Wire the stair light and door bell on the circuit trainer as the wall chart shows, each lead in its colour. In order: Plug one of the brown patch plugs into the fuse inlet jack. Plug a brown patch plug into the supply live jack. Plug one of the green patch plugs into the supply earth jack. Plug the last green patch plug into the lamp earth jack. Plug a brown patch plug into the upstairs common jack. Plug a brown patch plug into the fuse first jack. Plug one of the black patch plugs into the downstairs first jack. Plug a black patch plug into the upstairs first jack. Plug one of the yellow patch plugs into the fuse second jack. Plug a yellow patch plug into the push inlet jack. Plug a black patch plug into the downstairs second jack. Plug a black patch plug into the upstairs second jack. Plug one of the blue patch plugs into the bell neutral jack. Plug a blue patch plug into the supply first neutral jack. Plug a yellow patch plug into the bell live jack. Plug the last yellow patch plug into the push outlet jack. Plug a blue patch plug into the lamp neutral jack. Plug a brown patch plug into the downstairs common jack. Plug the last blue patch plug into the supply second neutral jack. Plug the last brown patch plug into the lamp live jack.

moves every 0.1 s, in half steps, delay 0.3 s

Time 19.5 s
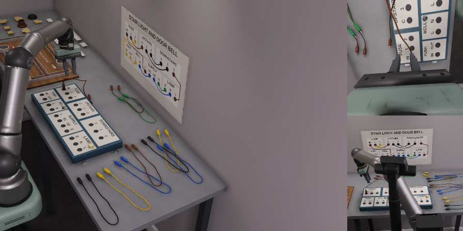C536 R405759670508599487413500450026e374699592

R553504481536514517500
R553512481537514516500
R551522482539514514500
R542536487541514515500
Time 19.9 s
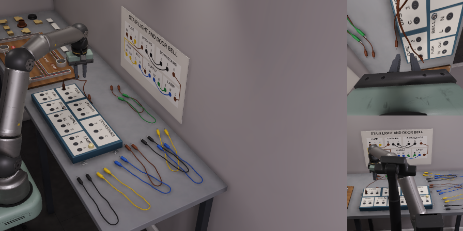C536 R417759666494599513409500460026e379693578

R533546488539514514500
R521544491533512509500
R510534496524510506500
R503520499514506504500
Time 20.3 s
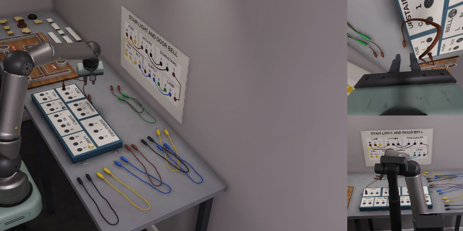C536 R427767663486589543405500470026e382690569

hold
R498502499
hold
R499500502
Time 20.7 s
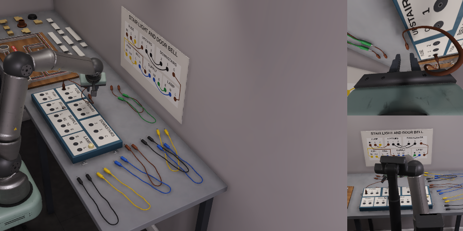C536 R428772662486583554403500475026e382689566

hold
hold
R495506511500494500495
R491516527502490501500
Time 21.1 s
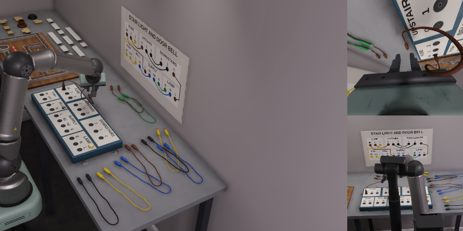C536 R428772662486583554403500475026e382689566

R482528547502484501500
R479532556500478500500
R484536543500482500500
R492534518500492500500
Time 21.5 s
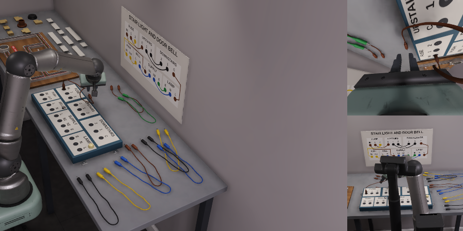C536 R425776670481583553406500465021e385691571

R497530503
R498532499
R499530497
R498528499
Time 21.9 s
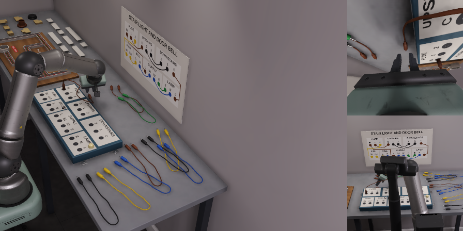C536 R423783674477583551409500459021e389695578

R498522499
R500512500
R500504500
hold
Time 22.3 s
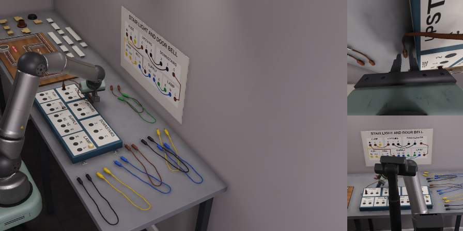C536 R423789674477583551409500460021e390696580

R500500500500500500480
hold
hold
hold
